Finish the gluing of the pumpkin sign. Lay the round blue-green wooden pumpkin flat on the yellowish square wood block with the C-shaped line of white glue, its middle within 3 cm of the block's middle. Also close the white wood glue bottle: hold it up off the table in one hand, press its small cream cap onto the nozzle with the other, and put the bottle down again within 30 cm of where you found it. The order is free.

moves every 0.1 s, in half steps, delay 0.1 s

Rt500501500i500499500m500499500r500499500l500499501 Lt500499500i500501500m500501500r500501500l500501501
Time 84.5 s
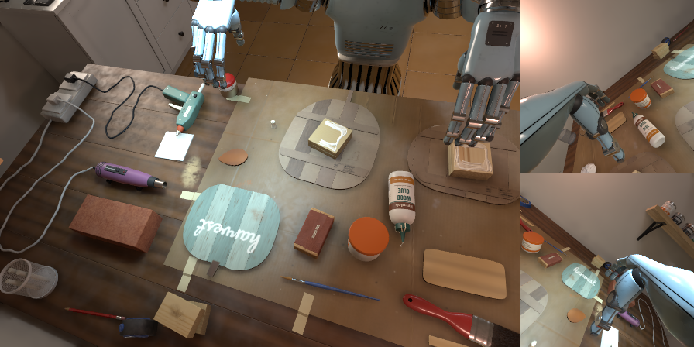C560 R460614387500600500469500405108t516523626i525655627m507655627r489656622l472656603e435614470 L568622343500600500532500595108t516477626i525345627m506345627r489344622l472344603e645615385

R501504502500496500500t500508502i500488500m500488500r500488500l501493503 L500502500500496500500t500492502i500512500m500512500r500512500l500507503
R504512502500490500500t500510502i500488500l500491503 L498506497500492500500t500490502l500509503
R506526506500482500500t500510500i500488500m500488500r500488500l500489501 L494514494500484500500t500490500i500512500m500512500r500512500l500511501
R510538508500472500500t500512500i500488500m500488500r500488500l500489499 L492522491500474500500t500493499i500505500m500505500r500505500l500504499
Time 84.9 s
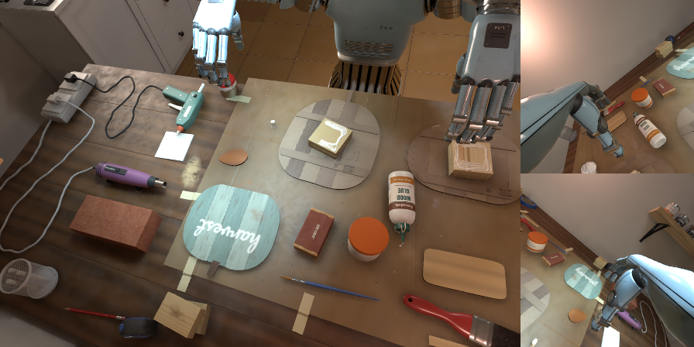C560 R461618387500600500476500403094t516532628i525643627m507643627r489643622l473645607e435614475 L567624342500600500525500597093t516468628i525357627m506357627r489357622l472355607e643615384

R512542509500466500500t500510499i500488500m500488500r500488500l500489499 L490524492500470500500i500504500m500505500r500504500l500504499
R514540508500468500500t500508499i500488500m500488500r500488500l500489500e556410613 L490524492500472500500i500502500e468490482
R515536505499470498500t500507499i500488500m500488500r500488500l500488500 L492524491500472500500t500496499e471484487
R511536507496468498500t500509500i500488500m500488500r500488500l500488500 L491526489500470500500r500501500e467484484
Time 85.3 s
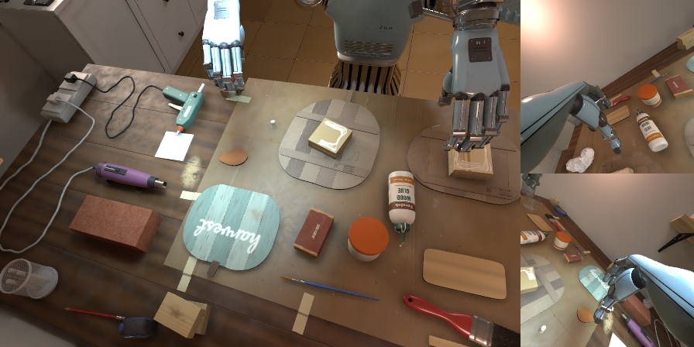C560 R464627389499600501501501400068t516542628i525627627m506627627r489627622l473630606e443601496 L565629340499600501503499600086t516464627i525361627m506362627r489360622l473359606e636613379

R510546508499464498500t500511500i500495500m500495500r500495500l500495500 L488528488499466498500t500499500i500501500e459484482
R512548509499464498500t500512500i500496500m500495500r500496500l500496500 L488528488499464498500t500496501i500504501m500502500e456484482
R514550508499464498500i500499500m500499500 L488530488500466500500t500498500i500501500m500501500e455488483
R512550509499462498500t500503500i500494500m500496500l500498500e497508499 L488530488500466500500t500495501i500504500m500502500e456478489
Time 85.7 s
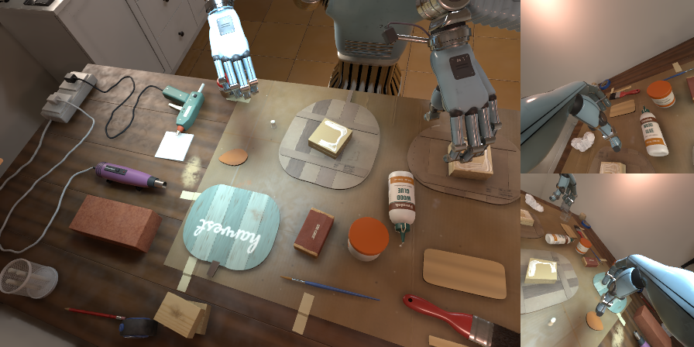C560 R467637391500600500528500404048t516555628i525619627m506619627r489620622l473622606e444601499 L563636337500600500476500597080t516461628i525364628m506363627r489361622l472359606e627610376

R512548509500462500500t500503500i500499500m500499500e490514492 L490530487500466500500t500500499i500498500m500499500e456466496
R513548511500464500500t500506500i500496500m500497500e484522484 L490528487500466500500i500498500e455464499
R515550510500462500500t501514499i499492499m500495499 L490528487500464500500t500501500m500498500e450470497
R514552508500462500500t500501500i500499500m500499500 L490528487499464498500t500501500e443470499
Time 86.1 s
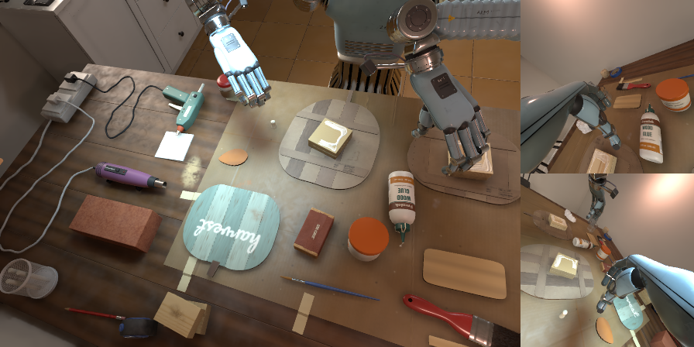C560 R470648393500600500555500416036t516562628i525614627m506616627r489619622l473622606e441605496 L561643334500600501450499587080t516459627i525362628m506362627r489361622l472359606e616603375

R512550509502462499500i500504500m500502500 L488528488499466498500e448478498
R513550511502462499500t499495500 L488528488498466501500e445486498
R514550508500464500500m500502500 L490530487500466500500e446488499
R512548509500464500500 L490530487500466500500e443494499
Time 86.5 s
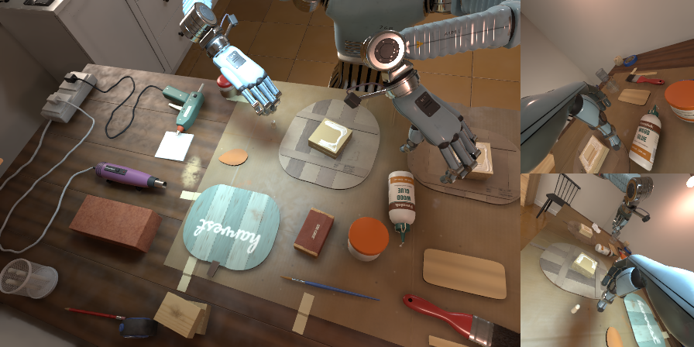C560 R473660394500600500576500436041t516560628i525617627m506618627r489619622l473622606e437610489 L558650331500600500429500570081t516460627i525362628m506362627r489361622l472359606e604599374

R511546507500466500500 L488528488500466500500e443500499
R510548506501470502500 L489530490500466500500e445508498
R509546507501474502500 L491532489498466501500e445512498
R508542505500476500500 L491542489500466500500e441518498
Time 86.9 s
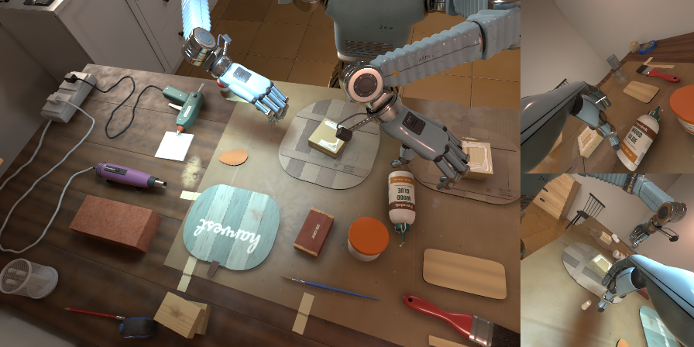C560 R475670396500600500590500456041t516560628i525618627m506618627r489619622l473622606e434617482 L556657329500600500412500548081t516460627i525362628m506362627r489361622l472359606e591601374

R508538505500478500500 L491550489500466500500e439524499
R505530504500484500500 L491558489499468498500e444526503
R504518502500490500500 L493558492500470500500e444528503
R501508502 L495544496498478501500e457524502
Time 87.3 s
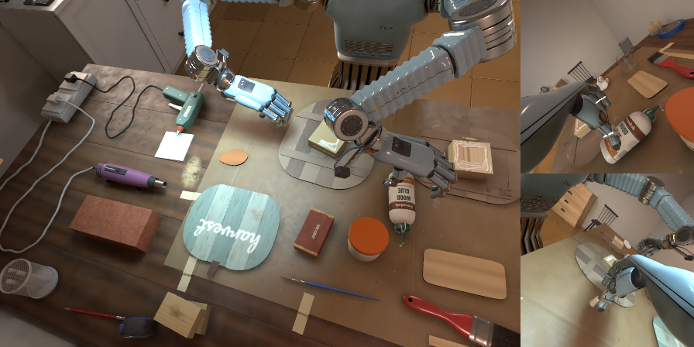C560 R476677396500600500595500468041t516560628i525618627m506618627r489619622l473622606e433621477 L554669326500600501403500524081t516460627i525362628m506362627r489361622l472359606e578607374

R500502500 L498528497498486501500e473516502
L500512500
hold
hold
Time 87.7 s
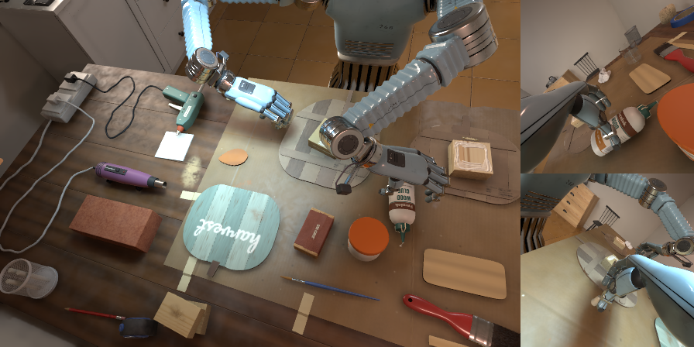C560 R476678396500600500595500468041t516560628i525618627m506618627r489619622l473622606e433621477 L553673326500600500402500518081t516460627i525362628m506362627r489361622l472359606e574609374

hold
hold
hold
R501502502t500504499i500495500m500495500r500495500l500495500 L500502500t500495500i500504500m500505500r500505500l500506500
R501504502 L500508500e491500501
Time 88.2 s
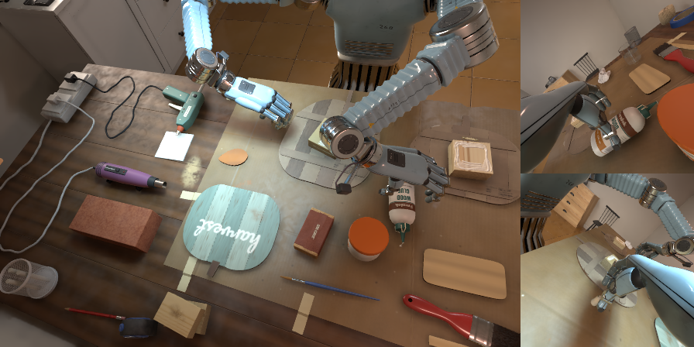C560 R476678397500600500595500468040t516561627i525617627m506617627r489618622l473620606e433621477 L553673326500600500402500518079t516459627i525363628m506363627r489362622l473360606e574609374

R498510501t500504499i500495500m500495500r500495500l500495500 L501516502500498500500t500495500i500504500m500505500r500505500l500504500e492500502
R498516501t501500500i500500501m500500501r500495500l500496500 L501522502i500501500m500501500e494504501
R498518501t500504500i500498500m500499500 L501524502t500495500i500504500m500502500e493508500
R498520501t500503500i500498500m500497500r500498500 L499528503t500501500i500501500m500501500
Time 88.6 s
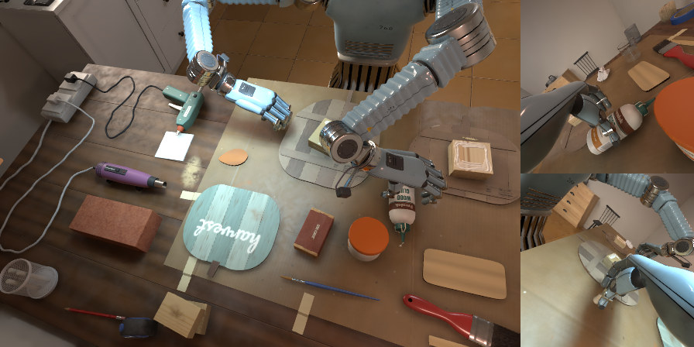C560 R475681397500600500595500468032t516565627i525613628m506613628r489611622l473614606e433622477 L553678326500600500401500517069t516453628i525367628m506367627r489367622l473365606e573610374

R498520501t500505499i500496499m500498499 L499528503i500501500
R498518501t500501500i501500500 L501524502
R500512500i500499500m500499500 L501516502500498500500
R500508500t500499500 L501510502
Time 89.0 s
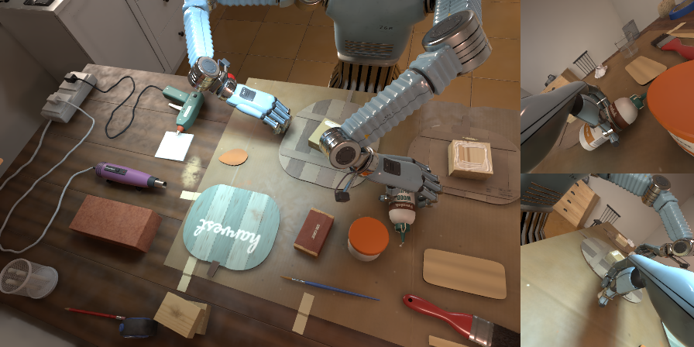C560 R475685397500600500595500468026t516568627i525610627m506611627r489611622l473614606e433624476 L553683326500600500401500517070t516455628i525368628m506368627r489367622l473365606e572613374

hold
hold
R501498502t500502502i500495500m500495500r500495500l500495500 Li500505500m500505500r500505500l500505500
Rt500504500
Rt500505499i500495500m500495500r500495500l500495500 Li500505500m500505500r500505500l500505500
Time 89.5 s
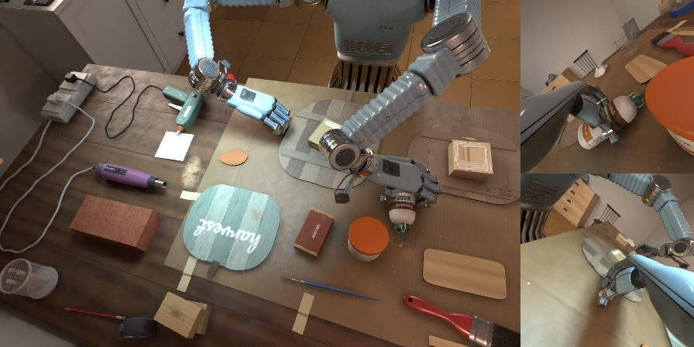C560 R475685397500600500595500468021t516570628i525607627m506607627r489609622l473611606e433624476 L553683326500600500401500516067t516455628i525371628m506370627r489370622l473368606e572613374

Rt500504499i500495500m500495500r500495500l500495500 Li500505500m500505500r500505500l500505500
Ri500495500m500495500r500495500l500495500 Li500505500m500505500r500505500l500505500
Ri500495500m500495500r500495500l500495500 Li500505500m500505500r500505500l500505500
Rt500497501i500500499m500501500r500494500l500494500 Lt500498500i500501500m500501500r500505500l500505500
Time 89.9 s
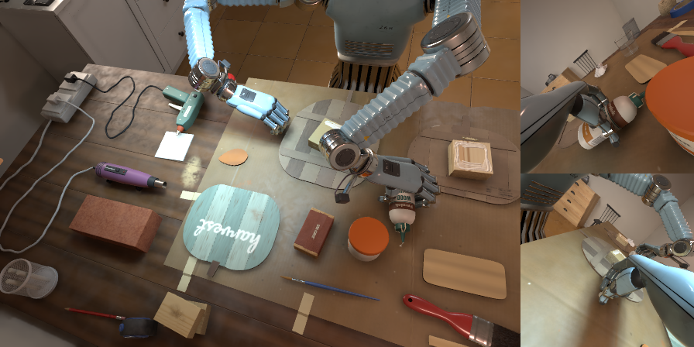C560 R475685397500600500595500468011t516574627i525601627m506602627r489602623l472605606e433624476 L553683326500600500401500516062t516455628i525376628m506376627r489376622l473374606e572613374

Rt500502499i500498499m500500499l500496500 Lt500492501i500503500m500501500r500501500
Rt501508498i499496499m500498499 Lt500486501i500507500m500503500r500502500
Rt501513496i499492498m500495499l500499500 Lt500485500i499509499m500504499
Rt500507498i499495499m500496499r500499500 Lt500487500i499510499m500506499l500501500
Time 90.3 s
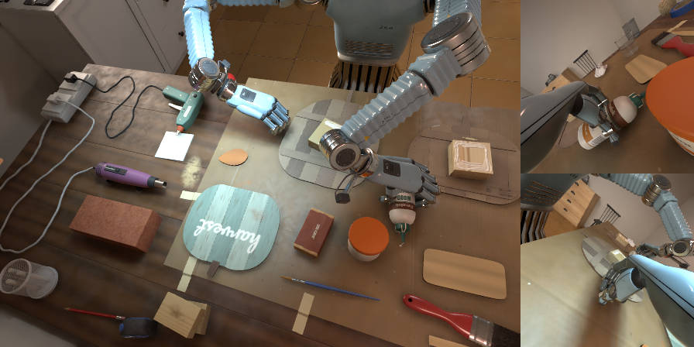C560 R475685397500600500595500468009t516575627i525600627m506601627r489597623l472600606e433624476 L553683326500600500401500517057t516451629i525377628m506376627r489376622l473378606e572613374

Rt501507496i499492499m500493499r500496500l500496500
Lm500507499
Rl500497500
hold
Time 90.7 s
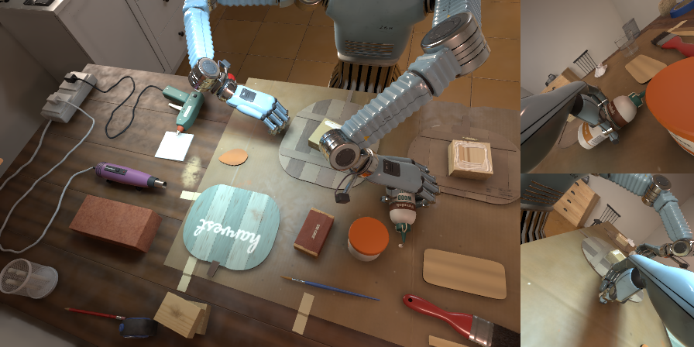C560 R475685397500600500595500468008t516575626i525597627m507600627r489594622l472597606e433624476 L553683326500600500401500517056t516450629i525377628m506376627r489376622l473379606e572613374

R500498500
R500492500 L500490500
R502482499 L500478500
R502468499 L501456502498502501500
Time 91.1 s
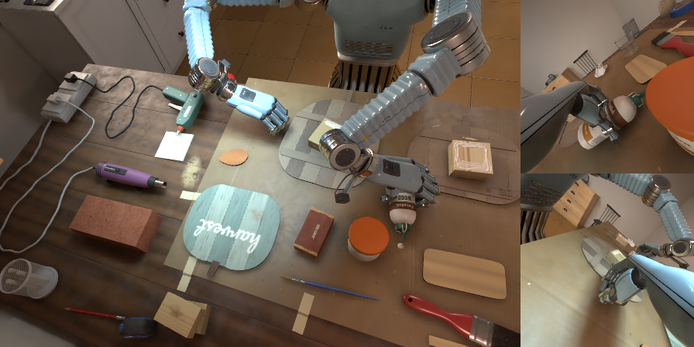C560 R475684397500600500595500468008t516575626i525597627m507600627r489593622l472596606e433623477 L553682326500600500401500517056t516449629i525377628m506376627r489376622l473379606e572612374

R501456497501500497500 L498440504497506502500
R503450486500500493500 L494434506494514506500
R504450472500502488500 L492436507492522510500
R506448459500504484500t502509497i499494498 L491438508489526513500e547434516
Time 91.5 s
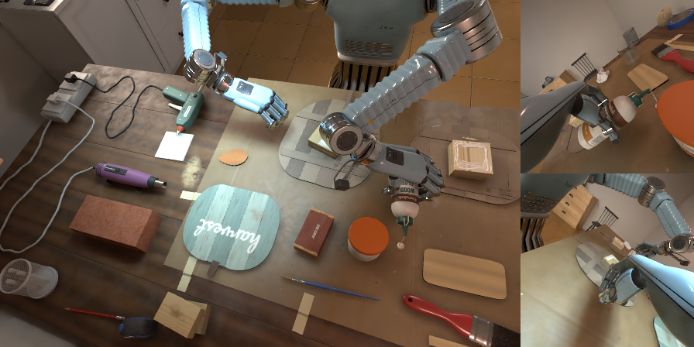C560 R475675394504600500595496468008t516575626i525597627m507600627r489593622l472596606e433623475 L552670327496600497403497525056t516449629i525377628m506376627r489376622l473379606e579601376

R507446454500504481500 L489438509489528516500e553436519
R506446452501506478500t502511496i499493498m499494498 L489440509488528514500e552448518
R507448449501506478500t502512495i499492497 L489444509488528514500e552456518
R505448450499506479500m500493497 L483456510489530516500e547464516
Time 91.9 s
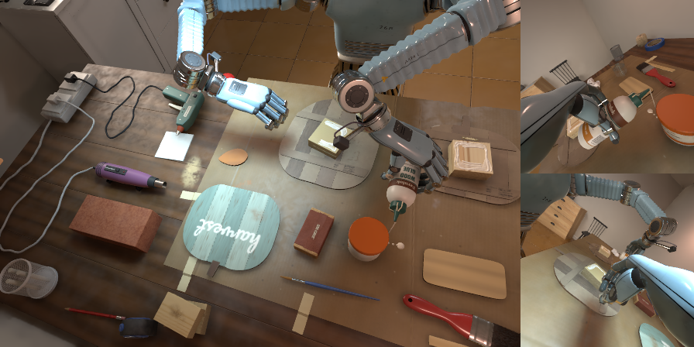C560 R477663384519598500592482464007t516575626i525597627m506600627r489593622l472596606e433627465 L549657328484598489412491546056t516449629i525377628m506376627r489376622l473379606e590589380

R508448451499506479500e505524453 L478468511489530513500
R508448451499504479500e507536449 L473480514489528513500
R505450450499506479500e509538453 L470488516489528516500
R505450450499506479500e513536451 L470492516489528516500
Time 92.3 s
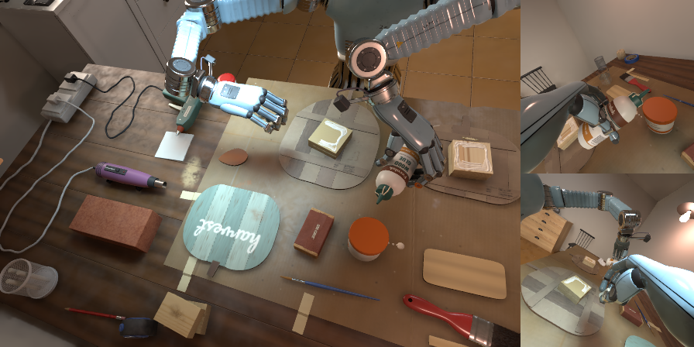C560 R480651372535594500586468461007t516575626i526597627m507600627r489593622l472596606e435633454 L543651330470594486426486566056t516449629i525377628m506376627r489376622l473379606e599585382

R506448452499506479500e517534446 L470492516488530514500
R508448451499506479500e521532446 L467494515488530514500
R508448451499506479500e525528443 L467494515489528516500
R508448451499506479500e527522444 L470494516489528516500
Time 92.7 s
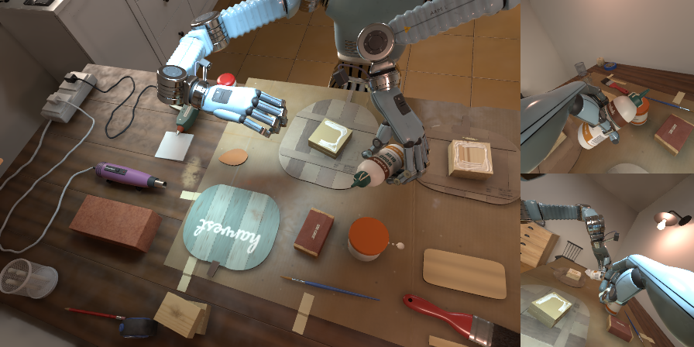C560 R482639361549587498578455457007t516575626i526597627m507600627r489593622l472596606e439640442 L535649333456589485444486582056t516449629i524377628m506376627r489376622l473379606e605584383

R508448451498506478500e530518445 L469492514488530514500
R508448451498506478500e533512443 L469492514488530514500
R508450451501506478500e534502447 L469494514488530514500
R509450453499506479500 L469494514489530516500
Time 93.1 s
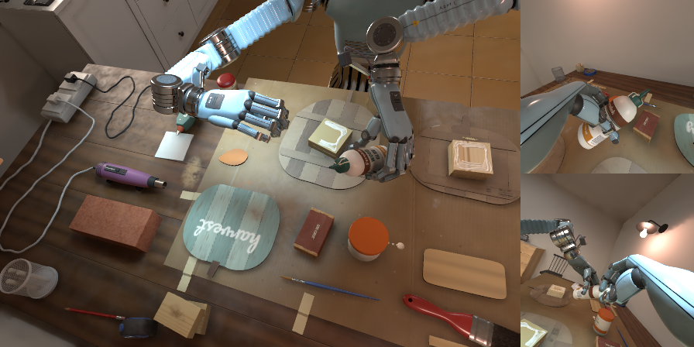C560 R484627350563577496568442454007t516575626i526597627m507600627r489593622l472596606e447642429 L527648337444582488466490594056t516449629i524377628m506376627r489376622l473379606e612586383

R508454455499506482500 L469494514489528516500
R513470464501504486500 L469494514488528514500
R519488477500504488500 L470494513489526513500
R523506488t503511496m499492497 L480494510493520511500
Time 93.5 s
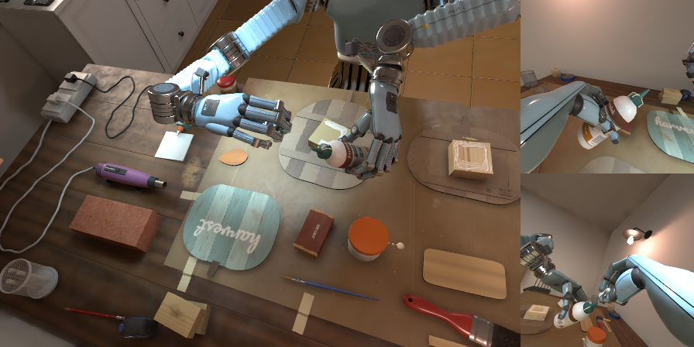C560 R487619341573568495558434452007t516575626i526597627m507600627r489593622l472596606e452641423 L519647340433574495489497599056t516449629i524377628m506376627r489376622l473379606e617591381

R524518497 L488496507495512508500
R520520502 L495496503498506504500
R513512502t502509497i498493498
R505506501t502507497i498495498m500494497
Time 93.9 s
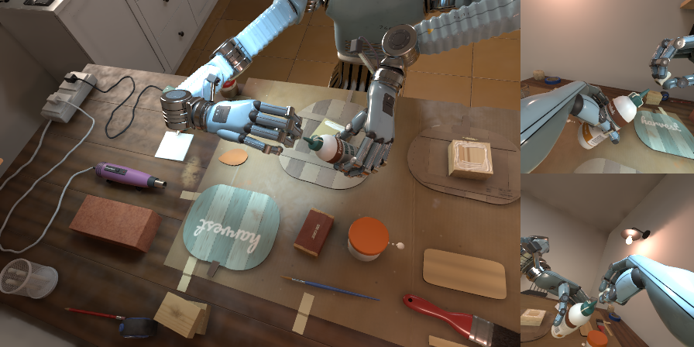C560 R491622340574567494557434451007t517575626i526597626m507600627r489593622l472596606e452645424 L516646341429571498497500600056t516449629i524377628m506376627r489376622l473379606e619592381

hold
R501500502
R501498502i499495499
L501498502498500501500
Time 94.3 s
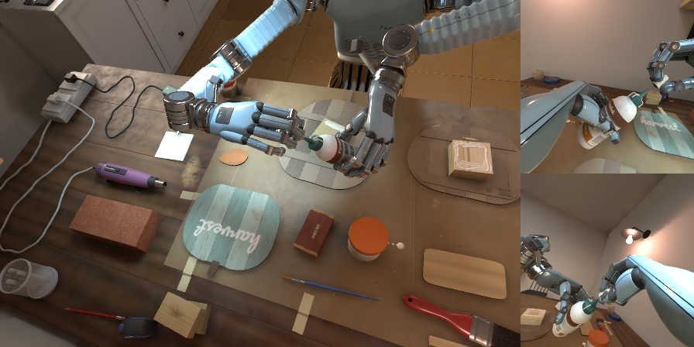C560 R492623340574567494557433452008t517574626i525597626m507599627r489593622l472596606e452646424 L516646341429571498497499600056t516449629i524377628m506376627r489376622l473379606e619592381

R501500502499500498500
R503504501500500496500
R508510502499500494500
R513514502499502494500
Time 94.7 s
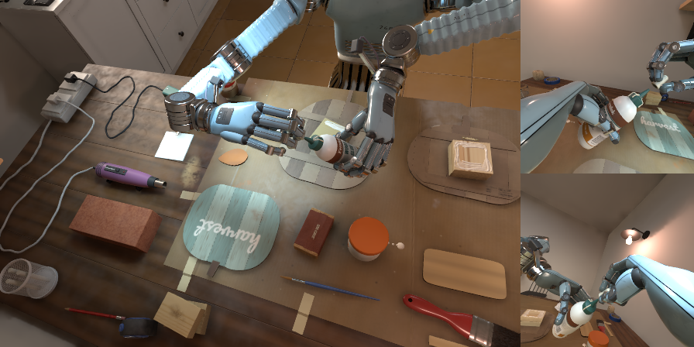C560 R492623340575566494555432452008t517574626i525597626m507599627r489593622l472596606e452648424 L516646341429570498497500600056t516449629i524377628m506376627r489376622l473379606e619593381

R517514501500502496500
R518516503e507528500
R518516503499500498500e509528499
R517516501t501508497i499494498e504520502
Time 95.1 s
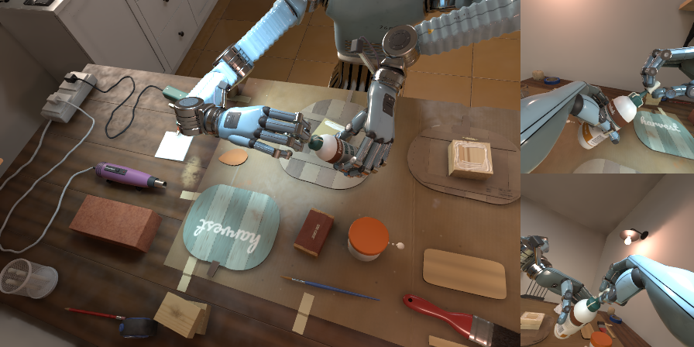C560 R496627340577564493553430452008t517574626i525597626m507599627r489593622l472596606e452654425 L516646341429570498497500600056t516449629i524377628m506376627r489376622l473379606e619593381

R514514501
R513512502
R511508503
R510508501
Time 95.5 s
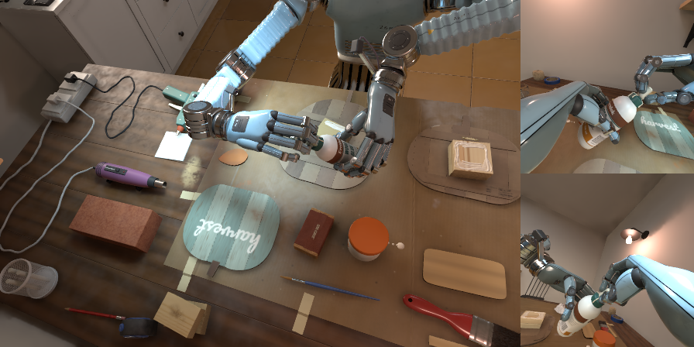C560 R499630340577563492552430452008t517574626i525597626m507599626r489593622l472596606e453657426 L516647341429571498497500600056t515449628i524377628m506376627r489376622l473379606e619593381

Rt501510496i499493498m499493497
R505504501t501511496i499492498
R501498502
R496494500m500493498
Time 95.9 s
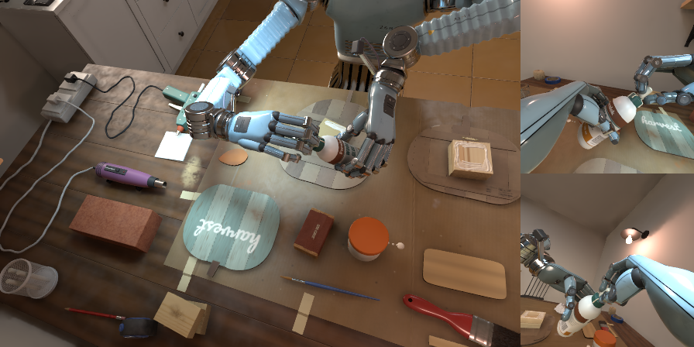C560 R499630340577563492552430452007t517574626i525596626m506599626r489593622l472596606e453656426 L517647341429571498497500600056t515449628i524377628m506376627r489376622l473379606e619593380

R493492500i498493498
R491490501
Rt501507498i498495499m500494498
Rt501508497
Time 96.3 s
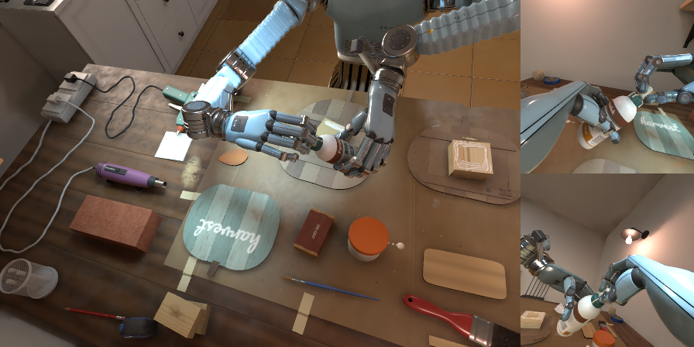C560 R497629340577563493553430452007t517574626i525597626m507599627r489593622l472596606e453655426 L516646341429570498497500600056t516449629i524377628m506376627r489376622l473379606e618592381

Rt501509497i499493498
Rt501511496m499493497
Rt501509497i499494498m499494498
Rt500503499i499498499m500498499
Rt500498500i499501500m501501500r500501500l500501500
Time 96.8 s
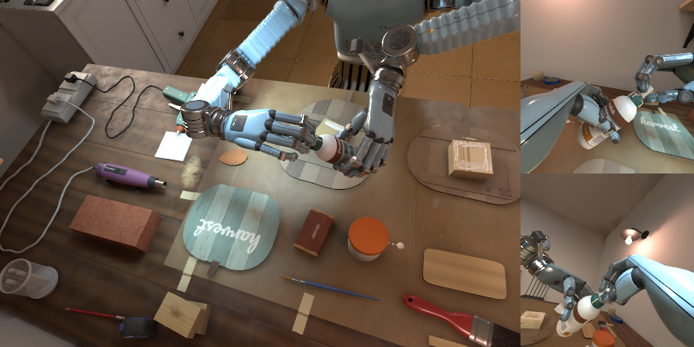C560 R497629340577563493553430452008t516574626i525597627m506599627r489593622l472596606e453655426 L516646341429571498497500600056t516449629i524377628m506376627r489376622l473379606e618593381

Rt500497502i500504500m501503500r500504500l500504500
Rt501497500i500505500m500505500r500506500l500506500
Rt500485499i501517500m500512500r500518500l500515501
Rt500492499i500514500m500513500r500516500l500513501
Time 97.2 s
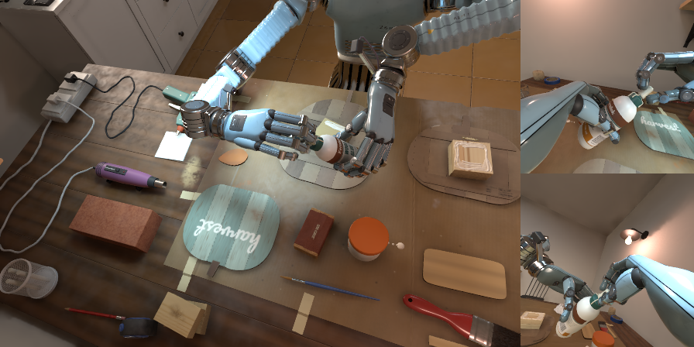C560 R497628340577563492553430452021t517568627i525605627m507606627r489602623l472604607e453655426 L516646341429571498497500600056t516449629i524377628m506376627r489376622l473379606e619593381

Rt499496500m500509500r500513500l501513500
Rl500508499
hold
Rt500501499
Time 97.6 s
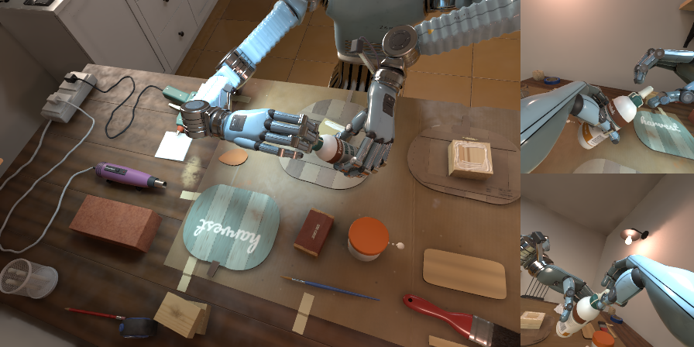C560 R497628340577563492553430452036t516562629i525614627m507615627r489614623l472617607e453655426 L516646341429571498497500600056t516449629i524377628m506376627r489376622l473379606e619593381

Rt501501498
hold
hold
hold
R501500502
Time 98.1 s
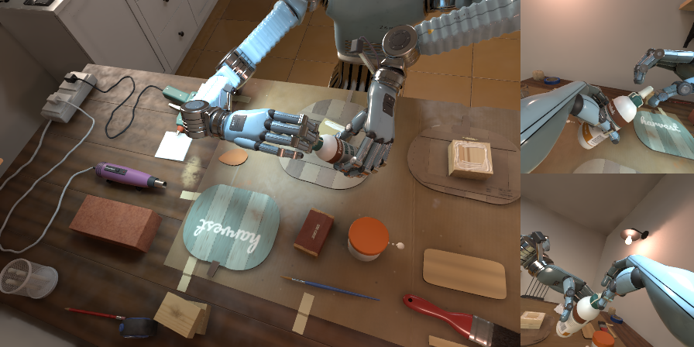C560 R497628340577563493553430452034t517564627i525614627m507615627r489614623l472618606e453655426 L516646341429571498497500600056t516449629i524377628m506376627r489376622l473379606e619593381

R503500501
hold
R498498501t499494501i500506501m500505500r500506500l500506500
R489488502t499486501i500513501m500513500r500514500l500512500
R479476501l500511500 L503498501499500498500
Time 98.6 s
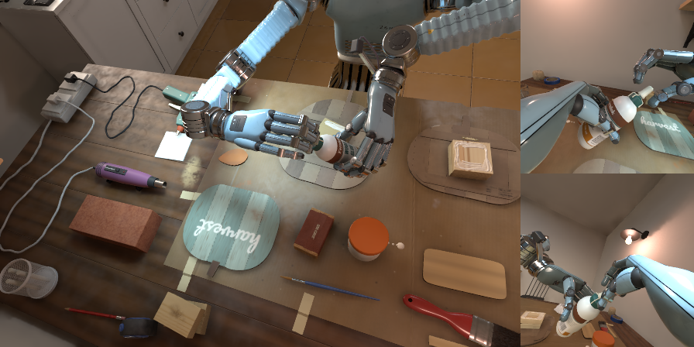C560 R496628340577563493553430452046t516558628i525621628m507620627r489621623l472624607e453654425 L516646341429571498497500600056t516449629i524377628m506376627r489376622l473379606e619593381

R477474500 L513500495499502494500e511492507
R480482502t500495500i500504499m500504500r500504500l500505500 L529502485500504488500e522492513
R485492502501504502500t501485499i500515499m500515500r500514500l500515500 L552504474499506479500e539494519
R483502503505510504500t501484499i500515500m500516500r500514499l501512501 L572506464497508472500e548494525
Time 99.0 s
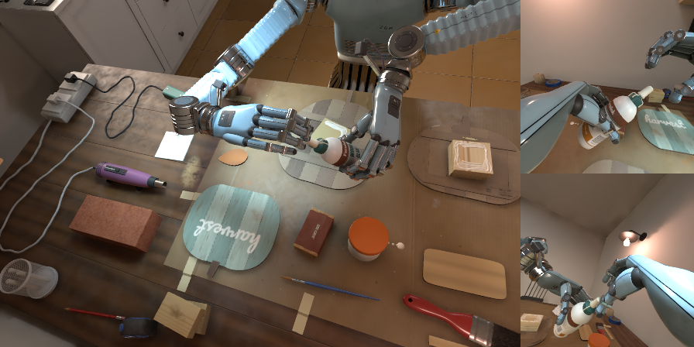C560 R492624340577563492552430451069t516547628i525632627m507632628r489633623l472636607e452651425 L523648338436577499500501600056t516449629i524377628m506376627r489376622l473379606e623591383

R474512504510518506500i500511500r500511499 L580508459497508467500
R463518504513526506500l500504499 L582510458496508465500
R456520505514530508500r500502500 L577518461496510465500
R455518506516532507500 L572532464497510467500e526504512
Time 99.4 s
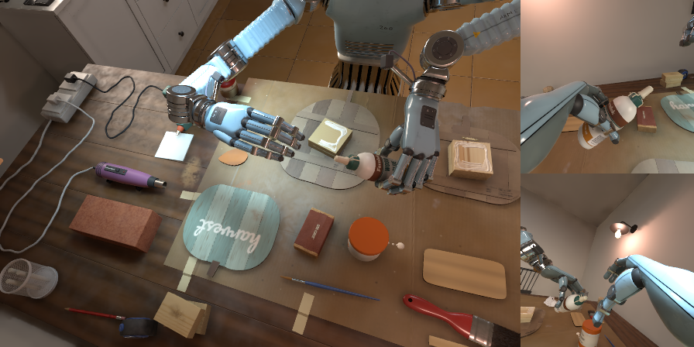C560 R484628340571568485545438436092t516535627i525643628m507643627r489643622l472646606e445652435 L541652329458591501508502600056t516449629i524377628m506376627r489376622l473379606e634592388

R455520506517532509500 L560552469499510470500e514508503
R455520506515532510500e466478560 L550568475498510473500e508518493
R456520505514532508500e469474558 L542578480496510474500e498524485
R456518505514530508500e476470554 L530578484496508474500e493530476
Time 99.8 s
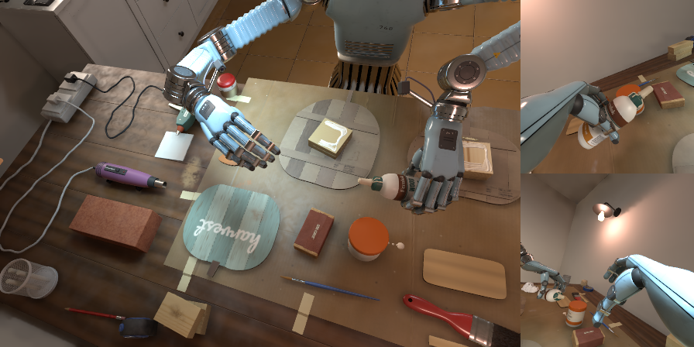C560 R473633341562575477531450419092t516534627i525643628m507644627r489644622l472647606e438648448 L554667323478598503516501599056t516449629i524377628m506376627r489376622l473379606e636595387

R455520506517530509500 L515570491496504474500
R454520504517532509500 L505558497496502474500
R454520504515532510500 L500544500497502479500
R456520505515532510500 L498532501496500486500
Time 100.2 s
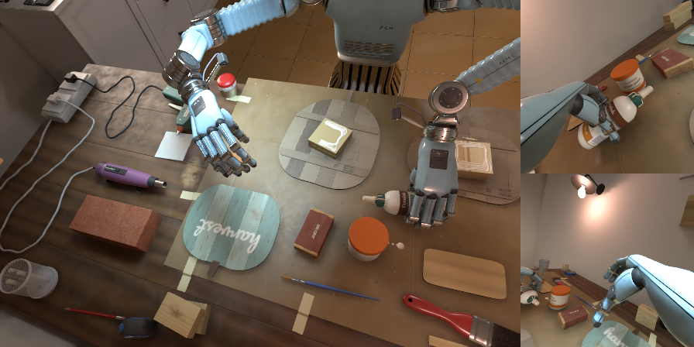C560 R463638341551582473512462408092t516534627i525643628m507644627r489644622l472647606e434639458 L557680321497600501519500598056t516449629i524377628m506376627r489376622l473379606e630599381

R458520504514532508500 L501518502
R457520502515530510500 L501508502t500492500i500508500m500505500
R457518502517530509500 Lt500497500i500503500m500502500r500501500
R460516503514530508500 Lt500501500i500499500m500499500r500499500l500499500
